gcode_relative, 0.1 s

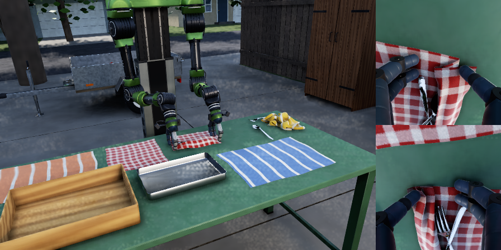R 529 -111 17, 2 0 -100, -100 6 -2, 49, tips 0 -35 145, 12 31 146, -12 31 146. L 541 132 17, 0 0 -100, 100 -3 0, 58, tips 0 39 145, 12 -36 146, -12 -36 146. Base. Camera 1787 -504 673, -86 33 -39, 38 93 -5

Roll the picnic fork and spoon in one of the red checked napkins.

T1 G91 G1 X1.1 Y-0.1 Z0.0 A0.0 B0.4 C0.0 S68.2
T1 M100 (thumb) 0.0 -1.9 0.0
T1 M100 (index) 0.0 2.4 0.0
T1 M100 (middle) 0.0 2.1 0.0
T2 G91 G1 X0.1 Y-0.4 Z0.4 A0.0 B0.0 C0.0 S72.5
T2 M100 (thumb) 0.0 1.4 0.0
T2 M100 (index) 0.0 -2.4 -0.1
T2 M100 (middle) 0.0 -2.4 -0.1
